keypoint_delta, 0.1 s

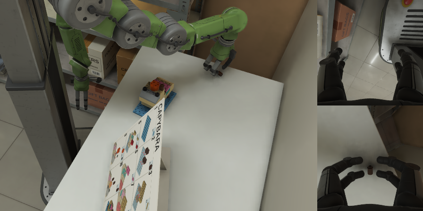R 292 997 971, -4 100 4, 73 1 68, 28, tips 18 -22 131, 18 22 131, -18 22 131, -18 -22 131. L -288 1331 1084, -9 99 12, 8 13 -99, 126, tips 18 74 147, 18 -74 147, -18 -74 147, -18 74 147. Base. Camera 1815, 5 79 61, 100 -6 0

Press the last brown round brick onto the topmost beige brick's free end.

R500513500497500497504499503t500500500i500500500m500500500r500500500 L500500500500500500500500500 B500500500
